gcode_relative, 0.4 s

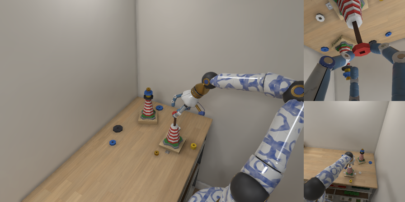R 495 -237 229, 53 9 -84, 52 75 41, 39, tips 0 -8 148, 35 21 147, -29 17 147. Base. Camera 59 491 843, 53 -64 -56, -76 -65 2

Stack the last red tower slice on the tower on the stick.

G91 G1 X0.2 Y-0.2 Z-23.0 A0.0 B0.0 C0.0 S24.2
